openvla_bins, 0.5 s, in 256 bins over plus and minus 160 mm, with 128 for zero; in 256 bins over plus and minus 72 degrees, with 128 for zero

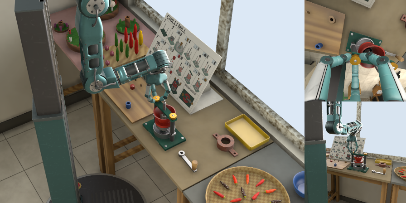R 17 -17 2115, 5 79 62, 33 57 -75, 25, tips 0 -21 151, 19 11 151, -18 10 152. Base. Camera 1590, 0 -73 -68

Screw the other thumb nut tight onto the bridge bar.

128 128 128 133 200 185 17 128 126 129 131 130 130 124 129 130 128 128 128
